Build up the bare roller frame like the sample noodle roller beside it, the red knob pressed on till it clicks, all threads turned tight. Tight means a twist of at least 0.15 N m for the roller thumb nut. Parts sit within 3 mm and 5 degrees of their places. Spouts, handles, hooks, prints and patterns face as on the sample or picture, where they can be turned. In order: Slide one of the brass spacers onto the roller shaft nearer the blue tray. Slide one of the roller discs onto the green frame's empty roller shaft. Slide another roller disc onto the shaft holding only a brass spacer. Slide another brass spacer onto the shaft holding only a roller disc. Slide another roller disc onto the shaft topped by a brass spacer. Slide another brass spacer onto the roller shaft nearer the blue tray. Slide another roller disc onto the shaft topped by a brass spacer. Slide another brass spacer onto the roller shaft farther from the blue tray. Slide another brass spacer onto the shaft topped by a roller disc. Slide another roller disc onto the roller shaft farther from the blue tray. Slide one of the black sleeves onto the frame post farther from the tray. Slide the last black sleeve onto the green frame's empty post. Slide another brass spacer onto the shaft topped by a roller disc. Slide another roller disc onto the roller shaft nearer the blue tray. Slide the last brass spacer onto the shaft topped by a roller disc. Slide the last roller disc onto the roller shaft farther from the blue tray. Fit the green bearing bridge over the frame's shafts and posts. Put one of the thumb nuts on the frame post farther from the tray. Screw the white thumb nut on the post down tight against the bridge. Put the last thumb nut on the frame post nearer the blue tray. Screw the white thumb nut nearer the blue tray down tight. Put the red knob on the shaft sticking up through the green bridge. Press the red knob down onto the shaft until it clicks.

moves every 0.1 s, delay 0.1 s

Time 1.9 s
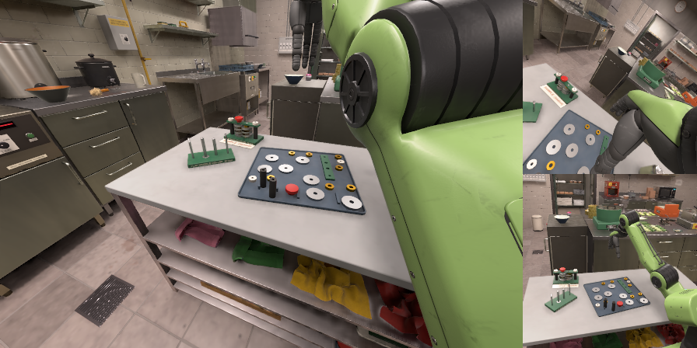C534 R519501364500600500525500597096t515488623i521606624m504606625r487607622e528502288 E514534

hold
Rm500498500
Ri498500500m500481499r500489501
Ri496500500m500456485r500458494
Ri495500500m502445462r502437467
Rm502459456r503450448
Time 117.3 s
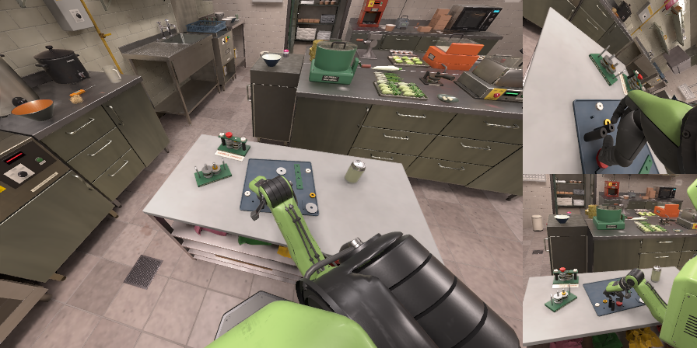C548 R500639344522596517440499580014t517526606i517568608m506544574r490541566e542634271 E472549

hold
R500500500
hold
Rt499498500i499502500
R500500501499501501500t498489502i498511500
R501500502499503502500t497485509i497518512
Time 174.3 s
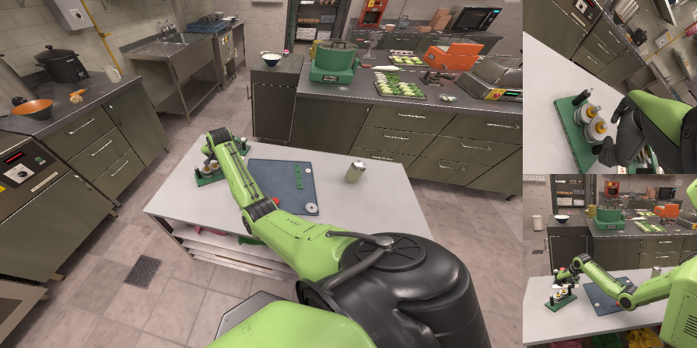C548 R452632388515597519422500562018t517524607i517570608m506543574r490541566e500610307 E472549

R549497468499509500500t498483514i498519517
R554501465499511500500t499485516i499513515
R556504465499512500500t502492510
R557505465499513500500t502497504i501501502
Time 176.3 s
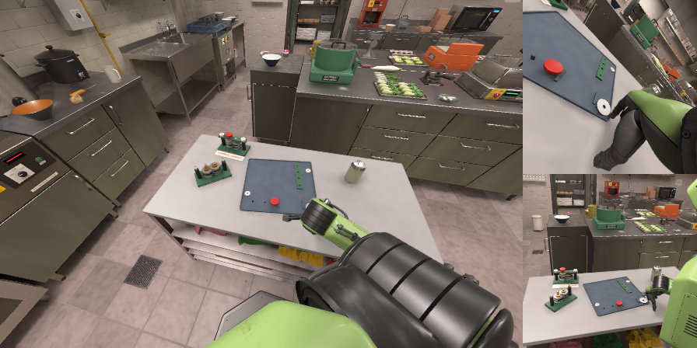C548 R548646324520598492531502595048t515503625i515591626m506544574r490541566e594610266 E472549

R501503499500496500500
hold
hold
R499499501500500500500
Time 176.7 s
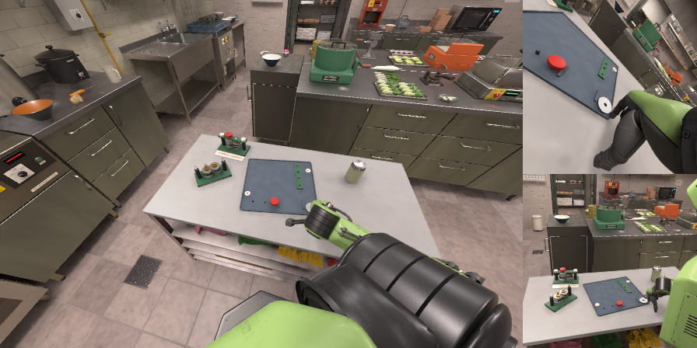C548 R549647324520598493527501596048t515503625i515591626m506544574r490541566e596608265 E472549

hold
R500500500
hold
R500501500500499500500
R500503500500497500500
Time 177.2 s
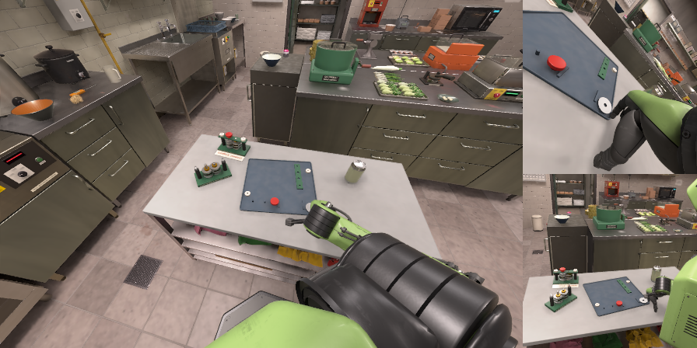C548 R549647324520598493527501596048t515503625i515591626m506544574r490541566e596608265 E472549

R500504500500495500500
R500503500500494500500
R499503500500494500500
R499504500500494500500
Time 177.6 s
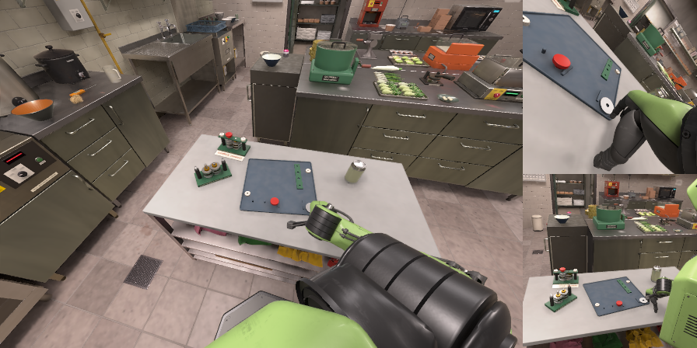C548 R549648324521598495520501598048t515503625i515591626m506544574r490541566e598605264 E472549

R500504500500494500500
R500503500501495500500
R500503500500495500500
R499503500500494500500
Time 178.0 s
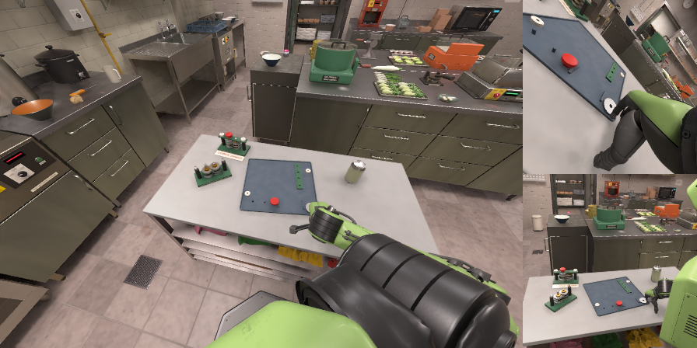C548 R549650324521598497512500599048t515503625i515591626m506544574r490541566e601602264 E472549

R499503500500494500500
R500503502500496500500
R500503504500500500500
R499502506500502500500
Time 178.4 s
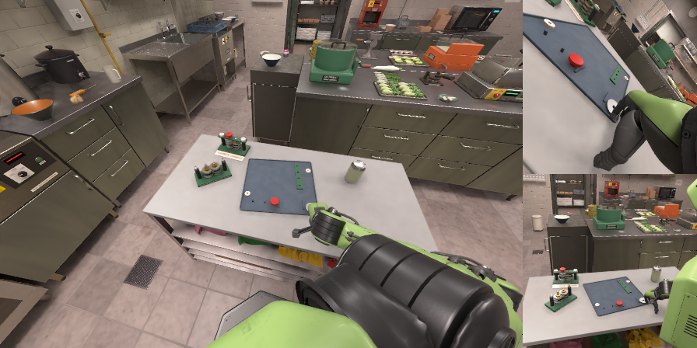C548 R549651325522598499505500600048t515503625i515591626m506544574r490541566e602601264 E472549

R498501507500504500500
R498502508500504500500
R498502510500504500500i500502499
R499502510500504500500i499503499
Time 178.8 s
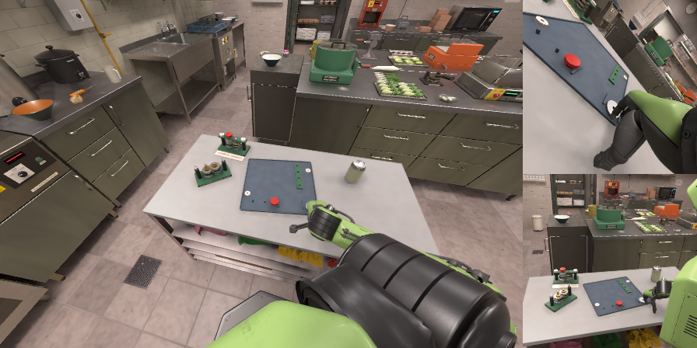C548 R548652329522598498511500599047t515503625i515587626m506544574r490541566e598606265 E472549

R499501509500504500500i499504499
R499501508500504500500i499506500
R499501509500504500500
R500500508500504500500i500506500
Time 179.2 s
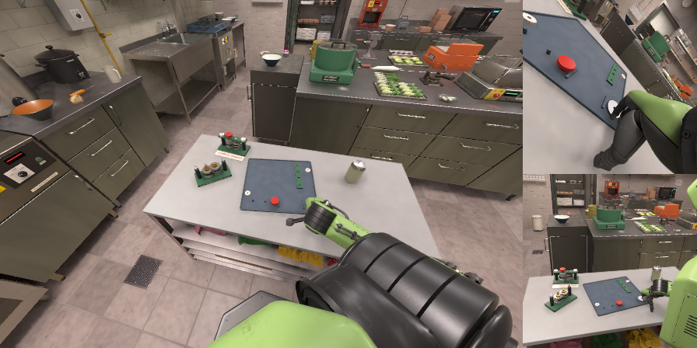C548 R547652332521598496517500599046t515503625i514587626m506544574r490541566e594610266 E472549

R500498505500504500500i500508499
R500496502500504500500
R500494500500504500500
R500493499500505500500
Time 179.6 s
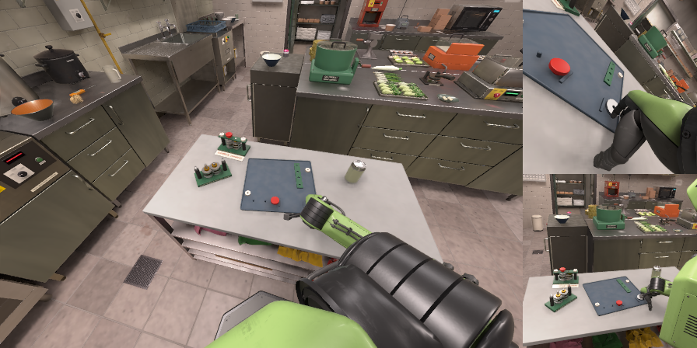C548 R547651333521598495522500598050t515503625i515593625m506544574r490541566e592612268 E472549

R500492499500505500500i501498500
R500493499500504500500i501497501
R500495499500503500500i500497501
R500497500500502500500i500498500
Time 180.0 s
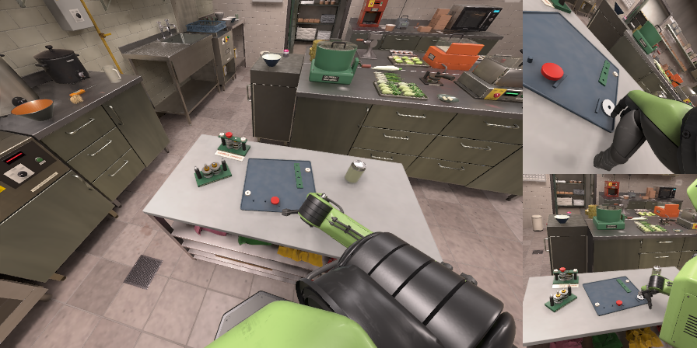C548 R547648333521598494529500596049t515503625i515592625m506544574r490541566e590613269 E472549

hold
hold
hold
R500496500500503500500
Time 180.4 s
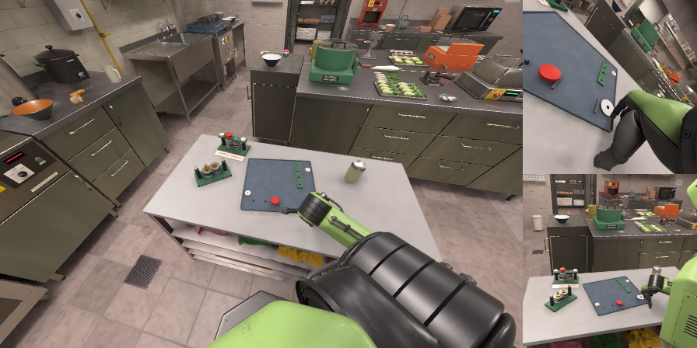C548 R547647333521598494530500595048t515503625i515590625m506544574r490541566e590613270 E472549

R500493502500507500500
R501492509500512500500
R503493517500516501500t500500499i500497496
R505500529501517501500t500504494i500495493
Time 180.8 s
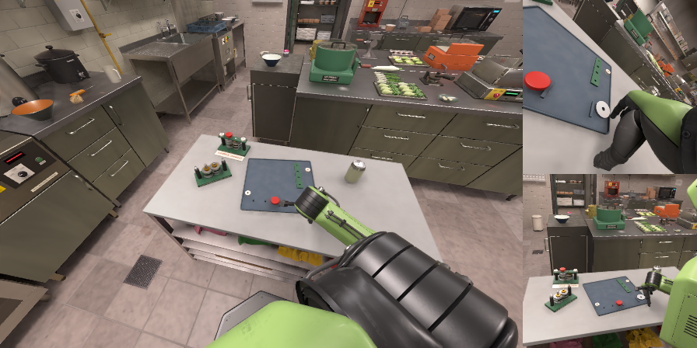C548 R548644337518598490546500589048t515504624i515589624m506544574r490541566e585616275 E472549

R507508537502516502500t500505492i500495492
R507513532502510502500i500496492
R505514522t500504492i500497494
R503510512501499500500t500504498i500498500
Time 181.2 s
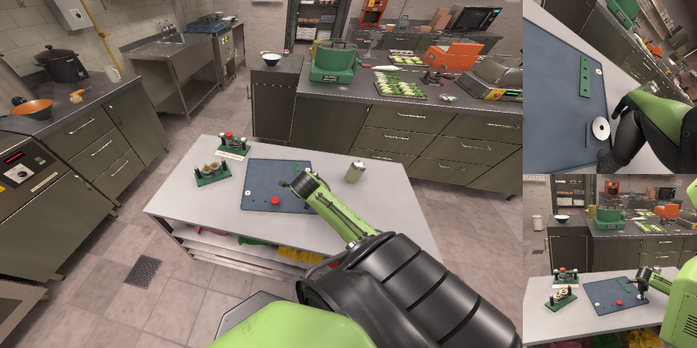C548 R550650350514598489559500581037t516511614i515582613m506544574r490541566e579618282 E472549

R501506505501497500500t500509497i501493499m500500498r500500498
Rt500502499i500498499m500500501r500499500
Rt500505498i500495497m500500499r500500498
R500500500t500507499i500493498m500500497r500500497
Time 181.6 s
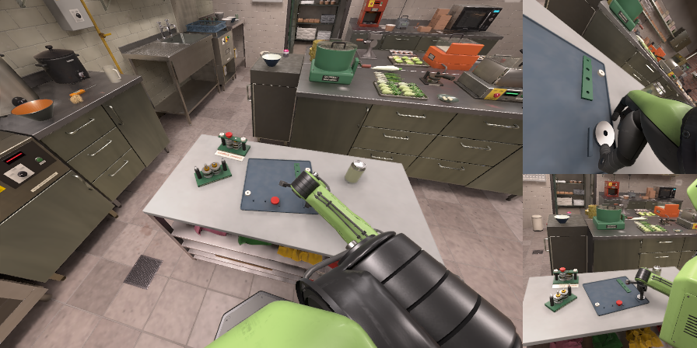C548 R550651351514598490557500582030t516515613i516578613m506543574r490540565e579618282 E472549

Rt500497498i500504499m500500501r500500501
Rm500500502
hold
R500503499499496499500
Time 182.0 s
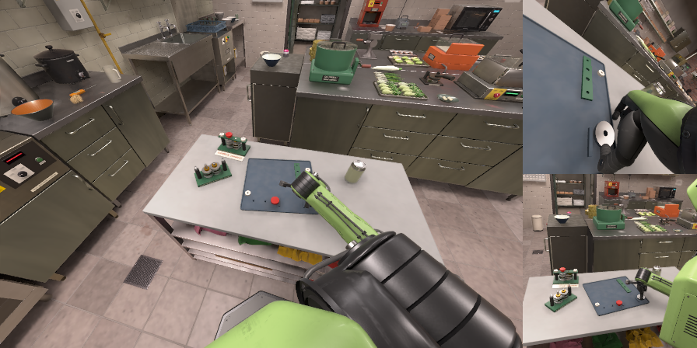C548 R551651351514599490557500582034t516513611i516581612m506543574r490540566e579618282 E472549

R502507499498489497500
R503511500498487496500
R501512500499490498500
R500510500500493500500t501505496i501495496
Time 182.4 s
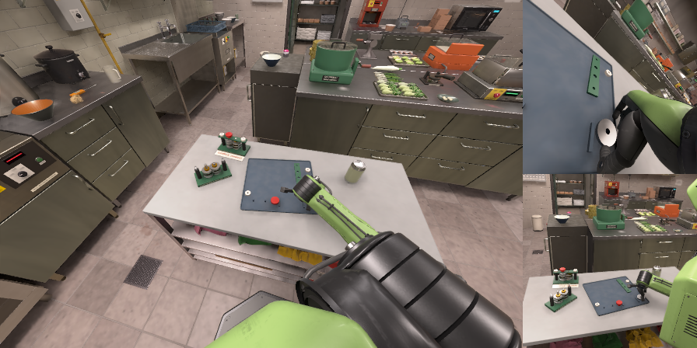C548 R551656351520598491542500591035t516513611i516581611m506544574r490540566e582617279 E472549

R499507500500496500500
R500504500500498500500i500495497
R500502500500499500500t500503498i500496499
R500502499t500500499i501495500
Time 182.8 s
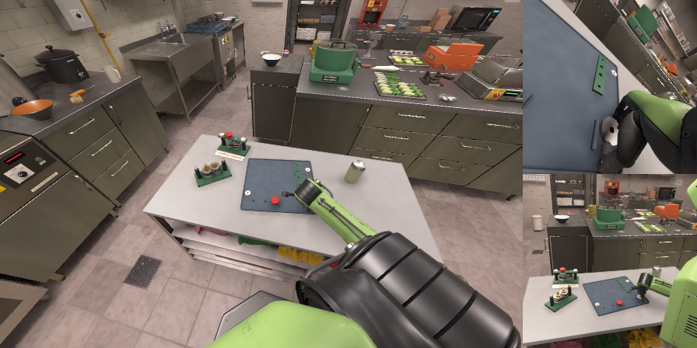C548 R552657351520598492539500592028t517517607i516577607m506544574r490540566e583617277 E472549

hold
Rt500504499i501496499m500500499r500500499
Rt500510498i501492497m500500497r500500497
Rt501514497i502488496
R498498500m500500497r500500497
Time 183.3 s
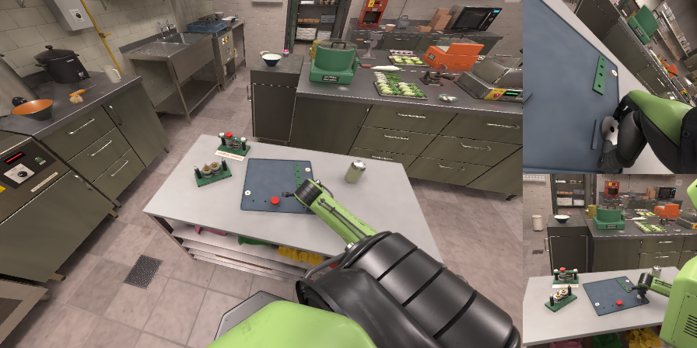C548 R552657351520598492539500592025t516520606i516576607m506544571r490540563e583617277 E472549

R497492501500502500500i502487497m500500497r500500497
R490486503500499500500m500500497r500500497
R480482506500491500500m500500497r500500497
R470482509500483500500m500500497r500500497
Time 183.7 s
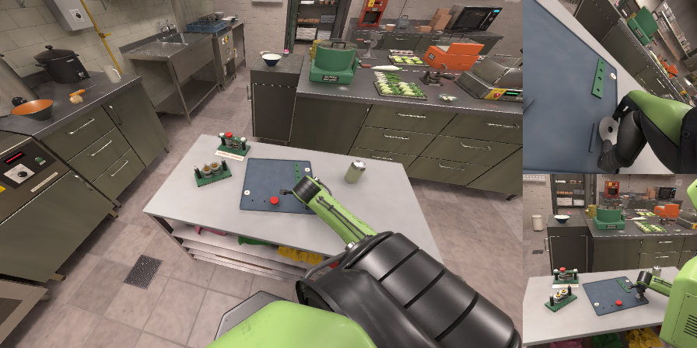C548 R547652352520598492534500594024t517520607i516575608m506544568r490540560e579619280 E472549

R461485511500477500500
R453487514500474500500m500500497r500501498
R447486516500473500500t501513496i502488496m500500497
R442486517500473500500t501510497i501492498r500501499
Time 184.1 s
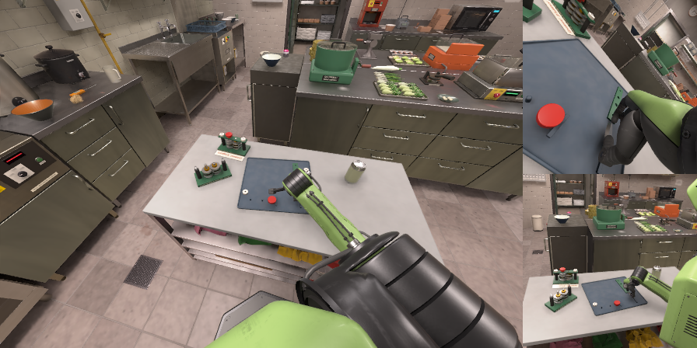C548 R528645359522598500498500600008t517531604i518564604m506544564r490541557e565625283 E472549

R439486518500473500500t501507499i501495500m500501498r500501499
R448488515500479500500t500494503i500500504m500500511r500499509
R474494507500490500500t499495503i499499504
Rt499498503i499498503m500500509
